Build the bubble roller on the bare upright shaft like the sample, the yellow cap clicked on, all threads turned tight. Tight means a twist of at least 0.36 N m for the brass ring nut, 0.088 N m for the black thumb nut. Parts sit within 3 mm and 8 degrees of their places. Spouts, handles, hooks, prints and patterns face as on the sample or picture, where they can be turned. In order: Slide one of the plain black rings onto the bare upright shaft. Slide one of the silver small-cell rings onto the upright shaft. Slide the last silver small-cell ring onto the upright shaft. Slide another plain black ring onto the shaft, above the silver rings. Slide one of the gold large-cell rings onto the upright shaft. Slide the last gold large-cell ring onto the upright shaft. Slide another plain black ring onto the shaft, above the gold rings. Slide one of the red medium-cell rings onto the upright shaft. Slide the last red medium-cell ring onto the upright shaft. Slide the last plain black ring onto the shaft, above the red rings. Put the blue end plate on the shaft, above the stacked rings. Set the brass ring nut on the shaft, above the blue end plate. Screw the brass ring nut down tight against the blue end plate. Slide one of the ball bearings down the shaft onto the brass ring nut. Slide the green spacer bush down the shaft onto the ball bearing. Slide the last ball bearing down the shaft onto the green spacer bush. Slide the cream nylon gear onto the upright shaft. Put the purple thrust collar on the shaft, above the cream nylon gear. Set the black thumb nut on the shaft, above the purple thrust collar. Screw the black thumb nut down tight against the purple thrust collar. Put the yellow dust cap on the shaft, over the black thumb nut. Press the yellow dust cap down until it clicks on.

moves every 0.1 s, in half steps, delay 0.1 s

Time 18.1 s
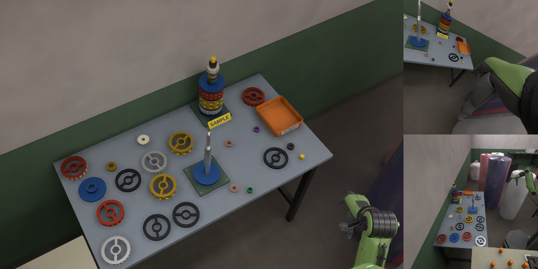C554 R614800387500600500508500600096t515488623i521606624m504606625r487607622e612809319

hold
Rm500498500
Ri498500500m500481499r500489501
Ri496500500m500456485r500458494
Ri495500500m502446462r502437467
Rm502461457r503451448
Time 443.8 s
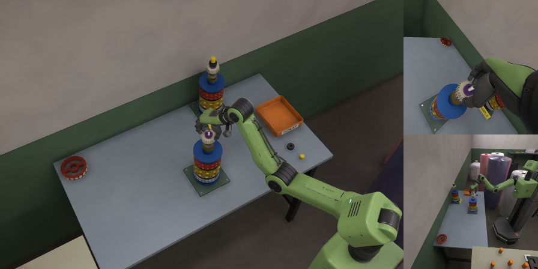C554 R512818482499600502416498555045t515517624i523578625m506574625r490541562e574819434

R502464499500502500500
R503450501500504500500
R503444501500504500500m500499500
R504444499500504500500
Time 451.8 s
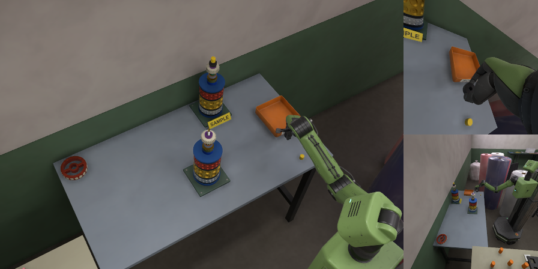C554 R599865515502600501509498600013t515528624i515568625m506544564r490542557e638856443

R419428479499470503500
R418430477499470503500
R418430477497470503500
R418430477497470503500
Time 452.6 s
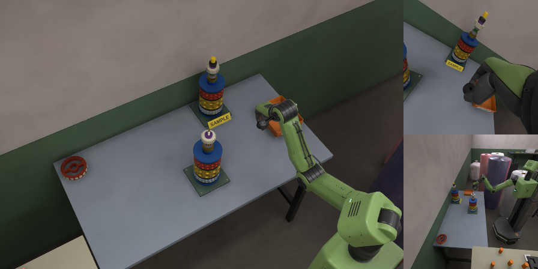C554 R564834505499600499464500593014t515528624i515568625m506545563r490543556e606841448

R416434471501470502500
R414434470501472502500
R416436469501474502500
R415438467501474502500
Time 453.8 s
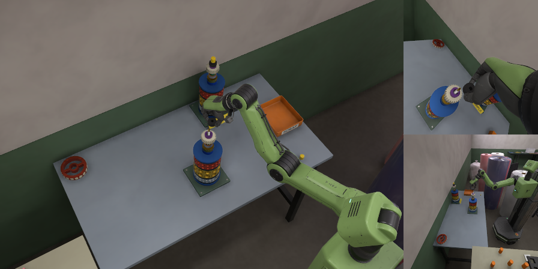C554 R515804485500600501421499561014t515528624i515568625m506545563r490543556e574807438

hold
hold
R494504489500496500500
R489508479500492500500
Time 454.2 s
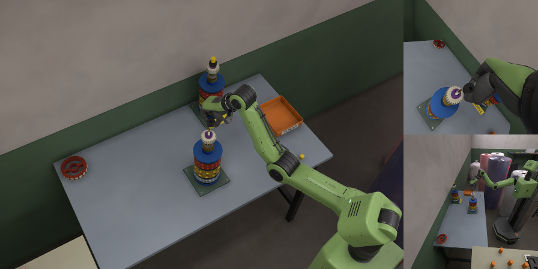C554 R514804485499600500421499561014t515528624i515568625m506545563r490543556e574807438

R490518482500492500500
R495526491500494500500
R499528498
R500522500500498500500t500515496i503484496
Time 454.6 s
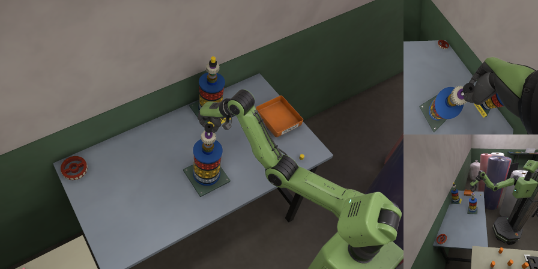C554 R513808482500600501418499557014t515528624i515568625m506545563r490543556e573810436

R500520500499498498500
R499518498
R500518500500498500500
R500516500
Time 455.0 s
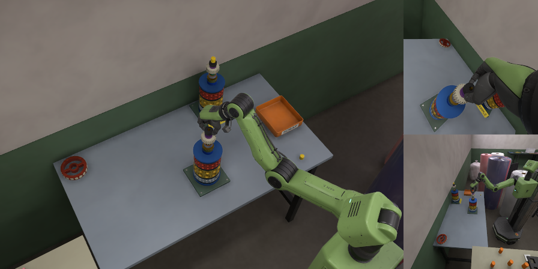C554 R513813481500600501417500556014t514528624i516568625m506545563r490543556e573814435

hold
R500502500
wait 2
Rt501508498i500492498
Rt500499500i500499500
Rt500498500i500501500
Rt500498500i501503500
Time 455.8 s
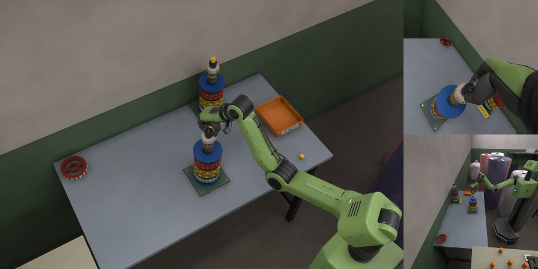C554 R513814482500600501417500556016t513526624i515569625m506545563r490543556e574815435

R500502500t500497500i500504500
Rt500497500i500503500
Rt501496500i500501500m500499503r500499502
Rm500500506r500499505
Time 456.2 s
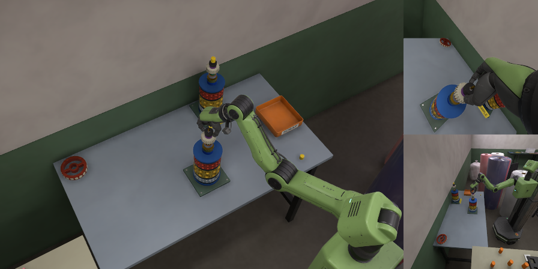C554 R513814482500600501417500556021t513523624i516573625m506545563r490543556e574816435

R504498501m500500506r500499505
R516496503498504501500i499500500m500500506r500499506
R530498507498508501500t501500500m500499505r500499505
R542498513498510501500
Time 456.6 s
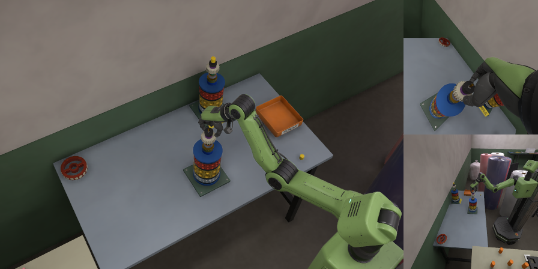C554 R515814482500600500418500557024t514521624i515575626m506544571r490541563e574816435

R519500519500508500500m500500502
R467498526i500496500
R442498511500496500500i500499500
R458500482500492500500
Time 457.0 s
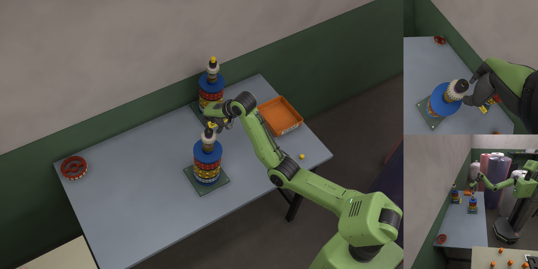C554 R514814486500600500420500561022t515521624i515573626m506543574r490540566e575815437

R471500470501490502500
R459500472501490502500t504505500
R477502476500492500500t503507500
R530502475t501508500
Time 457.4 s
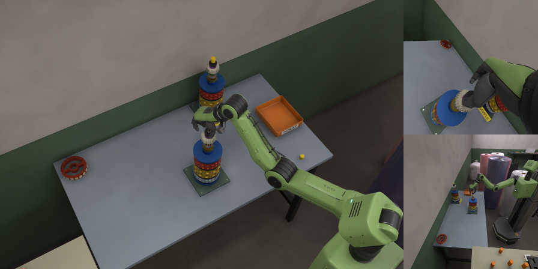C554 R507814481500600500416500555026t515517625i515573625m506543574r490540566e572811434

R558502489500502500500t500503500
R543498515500508500500t499500500
R529500528500510500500t499499500
R539500529500512500500
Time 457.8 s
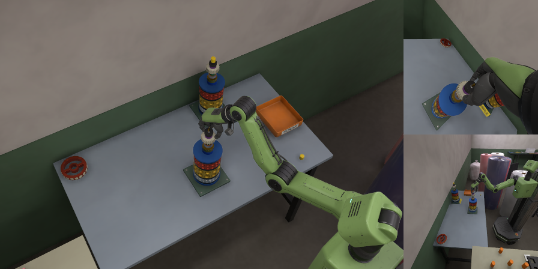C554 R515814481499600500418499557024t515522625i515578626m506544574r490540566e574817434

R521500525t500499500i501493499
R469498527i501494499
R442500511499496498500i500499500
R458500482500492500500
